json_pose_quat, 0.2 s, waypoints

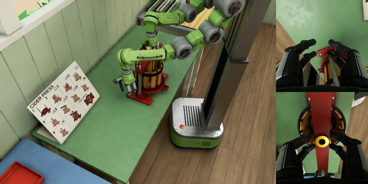R 454 128 279, 0 0 -100, -91 41 0, 39, tips 18 -27 146, 18 28 147, -18 28 146, -18 -27 146. L 574 379 213, 0 0 -100, 65 -76 0, 30, tips 18 23 147, 18 -23 147, -18 -23 147, -18 23 147. Base. Camera 467 1328 1228, 3 -68 -73, -100 -5 0
{"right": {"position": [0.454, 0.128, 0.279], "rotation": [0.000, 0.545, -0.839, -0.002], "gripper": 0.039, "thumb": [0.018, -0.027, 0.146], "index": [0.018, 0.028, 0.147], "middle": [-0.018, 0.028, 0.146], "ring": [-0.018, -0.027, 0.146]}, "left": {"position": [0.574, 0.379, 0.213], "rotation": [0.001, -0.939, -0.345, 0.000], "gripper": 0.030, "thumb": [0.018, 0.023, 0.147], "index": [0.018, -0.023, 0.147], "middle": [-0.018, -0.023, 0.147], "ring": [-0.018, 0.023, 0.147]}, "base": [0.000, 0.000, 0.000]}

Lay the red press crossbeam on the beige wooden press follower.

{"right": {"position": [0.453, 0.127, 0.300], "rotation": [0.002, 0.545, -0.839, -0.002], "gripper": 0.049, "thumb": [0.018, -0.033, 0.146], "index": [0.018, 0.034, 0.146], "middle": [-0.018, 0.034, 0.146], "ring": [-0.018, -0.034, 0.146]}, "left": {"rotation": [0.002, -0.939, -0.345, -0.001], "middle": [-0.018, -0.022, 0.147]}}
